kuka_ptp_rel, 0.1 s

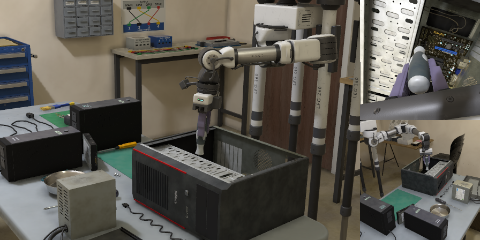R joints -69 101 92 104 81 81 29, 735 143 240, 8 -2 -100, -89 -45 -7, 31. Torso joints 675. Base. Camera 1837 1256 731, -64 -71 -28, -75 67 1

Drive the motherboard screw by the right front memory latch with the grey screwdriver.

PTP_REL {A1 0.23, A2 0.77, A3 0.50, A4 0.04, A5 -0.52, A6 -0.63, A7 -12.77}
GRIP(21.6)
